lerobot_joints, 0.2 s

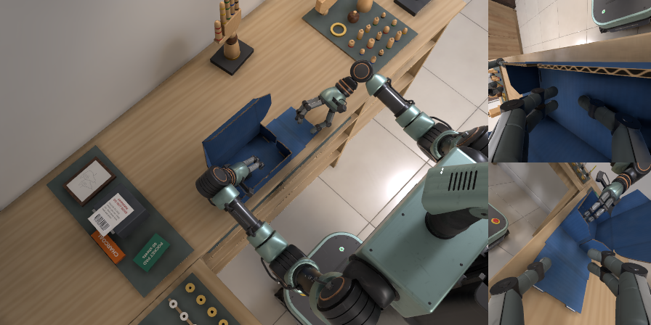R joints 11 23 90 81 -89 -40, 494 -180 57, 12 85 -52, 65 33 69, 54, tips 0 -36 145, 12 35 146, -12 35 146. L joints 21 -5 85 37 -104 -84, 514 52 28, -4 -65 -76, 9 75 -65, 29, tips 0 21 143, 12 -25 146, -12 -25 147. Torso joints 682. Base. Camera 158 432 1402, 27 -26 -93, -71 -71 -1
{"right_j1.pos": 10.5, "right_j2.pos": 23.4, "right_j3.pos": 89.8, "right_j4.pos": 81.2, "right_j5.pos": -88.6, "right_j6.pos": -40.2, "right_grip.pos": 43, "right_thumb_x.pos": 0.0, "right_thumb_y.pos": -36.3, "right_thumb_z.pos": 145.5, "right_index_x.pos": 11.5, "right_index_y.pos": 34.8, "right_index_z.pos": 146.2, "right_middle_x.pos": -11.5, "right_middle_y.pos": 34.9, "right_middle_z.pos": 146.5, "left_j1.pos": 21.4, "left_j2.pos": -4.9, "left_j3.pos": 84.7, "left_j4.pos": 37.4, "left_j5.pos": -104.1, "left_j6.pos": -84.2, "left_grip.pos": 23, "left_thumb_x.pos": 0.0, "left_thumb_y.pos": 21.1, "left_thumb_z.pos": 142.7, "left_index_x.pos": 11.5, "left_index_y.pos": -25.4, "left_index_z.pos": 146.4, "left_middle_x.pos": -11.5, "left_middle_y.pos": -24.8, "left_middle_z.pos": 146.6, "t1.pos": 682.4, "forward.pos": 0.0, "left.pos": 0.0, "turn_left.pos": 0.0}

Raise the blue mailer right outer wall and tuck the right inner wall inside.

{"right_j1.pos": 13.3, "right_j2.pos": 24.1, "right_j3.pos": 86.6, "right_j4.pos": 81.7, "right_j5.pos": -90.5, "right_j6.pos": -50.3, "right_grip.pos": 43, "right_thumb_x.pos": 0.0, "right_thumb_y.pos": -36.9, "right_thumb_z.pos": 145.5, "right_index_x.pos": 11.5, "right_index_y.pos": 35.4, "right_index_z.pos": 146.3, "right_middle_x.pos": -11.5, "right_middle_y.pos": 35.4, "right_middle_z.pos": 146.5, "left_j1.pos": 21.2, "left_j2.pos": -4.5, "left_j3.pos": 81.7, "left_j4.pos": 37.8, "left_j5.pos": -102.1, "left_j6.pos": -85.7, "left_grip.pos": 56, "left_thumb_x.pos": 0.0, "left_thumb_y.pos": 62.8, "left_thumb_z.pos": 145.7, "left_index_x.pos": 11.5, "left_index_y.pos": -26.0, "left_index_z.pos": 146.0, "left_middle_x.pos": -11.5, "left_middle_y.pos": -25.5, "left_middle_z.pos": 146.2, "t1.pos": 681.1, "forward.pos": 0.0, "left.pos": 0.1, "turn_left.pos": 0.0}
